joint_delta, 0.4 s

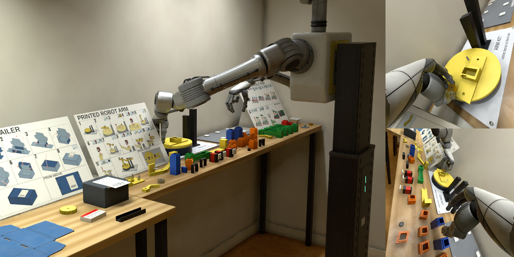R joints 30 51 -37 133 51 -74 20, 527 -156 192, 0 0 -100, 67 75 0, 43, tips 14 21 134, 26 80 135, 7 80 135, -11 43 71. L joints 47 54 -62 94 60 -42 15, 702 245 85, 0 0 -100, -79 61 0, 15, tips 16 -36 133, 26 -69 136, 5 -66 134, -11 -47 60. Torso joints 803. Base. Camera -759 2057 604, 57 -80 -20, -82 -58 0

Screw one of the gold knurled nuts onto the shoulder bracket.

R499501501501500500500501t500500500i500500500m500501500r500500500 L508503495499531504461502t500501500i500499500m500499500r500500500 B500500500
